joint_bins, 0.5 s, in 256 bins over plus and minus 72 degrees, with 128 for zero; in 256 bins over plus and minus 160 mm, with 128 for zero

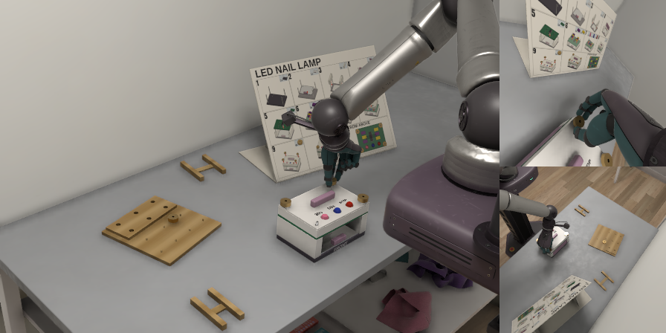R joints 48 74 51 115 62 -76 -36, 468 -122 109, 0 0 -100, 35 -94 0, 20, tips 15 30 125, 24 65 126, 7 64 125, -10 40 66, -21 39 60. Torso joints 814. Base. Camera -357 961 891, 62 -61 -49, -69 -73 3

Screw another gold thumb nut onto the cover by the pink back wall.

119 139 138 100 169 100 165 8 129 137 125 127 123 127 128 124 126 128 128 124 129 128 124 128 128 128 128
